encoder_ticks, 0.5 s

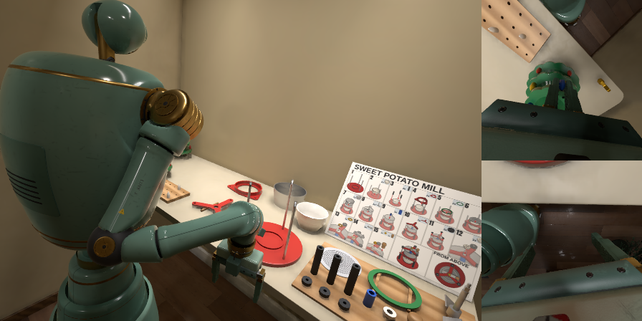R joints -30 -8 62 133 161 133 82, 60 -450 -1, 0 0 -100, 0 -100 0, 110. L joints 58 49 -52 126 127 -140 -45, 387 222 168, 0 0 -100, -26 96 0, 12. Torso joints 335. Base. Camera -387 -610 508, 87 37 -32, 42 -90 11
1704,1959,2752,3561,3881,3559,2979,110,2709,2605,1457,3480,3496,455,1535,12,335,0,0,2048

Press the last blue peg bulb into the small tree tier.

1704,1958,2752,3560,3881,3558,2979,110,2747,2613,1477,3406,3534,434,1297,0,336,0,0,2048
